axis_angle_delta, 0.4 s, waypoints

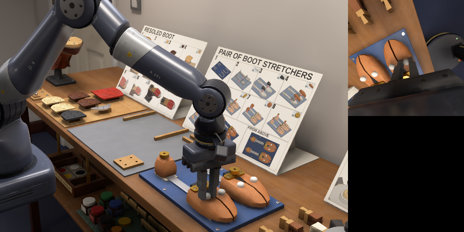R 358 -460 60, -1 -1 -100, -98 19 0, 17. Base. Camera -248 -1079 577, 59 72 -36, 78 -63 2

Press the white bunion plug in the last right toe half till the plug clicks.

position: 0.0 0.0 0.1; rotation: 0.36 0.93 0.00 0.1; gripper: 2.7
